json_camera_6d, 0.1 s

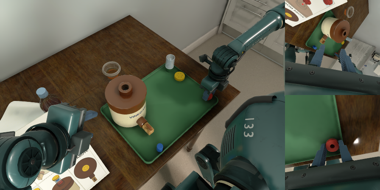R 269 -2 813, 3 57 82, 76 -55 35, 32. L -120 67 448, 22 -8 97, 24 -96 -13, 40. Base. Camera 707, -2 -57 -82
{"right": {"position": [0.269, -0.002, 0.813], "rotation": [-0.653, -0.611, 0.447, 0.756, -0.551, 0.353], "gripper": 0.032}, "left": {"position": [-0.120, 0.067, 0.448], "rotation": [-0.947, -0.257, 0.191, 0.236, -0.963, -0.127], "gripper": 0.040}, "base": [0.000, 0.000, 0.000]}

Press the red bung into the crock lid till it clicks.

{"right": {"position": [0.269, -0.002, 0.813], "rotation": [-0.654, -0.612, 0.445, 0.756, -0.552, 0.352], "gripper": 0.000}, "left": {"position": [-0.120, 0.067, 0.448], "rotation": [-0.947, -0.257, 0.191, 0.236, -0.963, -0.127], "gripper": 0.040}, "base": [0.000, 0.000, 0.000]}
